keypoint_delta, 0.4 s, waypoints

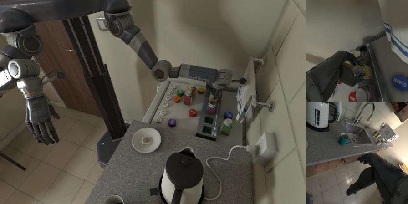R -413 489 371, 0 100 0, 32 0 -95, 96, tips 15 -12 123, 21 106 124, 4 106 125, -13 107 122, -28 104 102. L 319 673 707, 0 100 0, -9 0 -100, 31, tips 15 -23 124, 24 -69 125, 7 -69 125, -10 -43 56, -22 -42 51. Base. Camera 791, -5 71 71, 100 7 0

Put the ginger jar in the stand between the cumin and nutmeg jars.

R500500500500500500500500500 L499508500502499515499499486t500495499i500502499m500503499r500500500l500500500 B500500500
